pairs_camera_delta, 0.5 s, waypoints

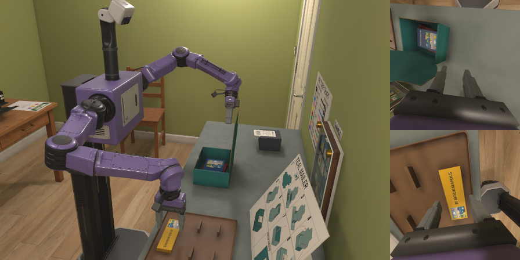R -83 323 1111, -2 92 40, -98 -10 19, 66. L 172 -43 1671, -10 99 -2, 17 4 98, 40. Base. Camera 795, 2 -92 -40

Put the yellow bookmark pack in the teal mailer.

R: position x=-1 y=+29 z=+13 rotation rx=+0.0 ry=+0.4 rz=+0.2 | L: position x=+0 y=+0 z=+0 | base forward=+0 left=+0 turn_left=+0.0
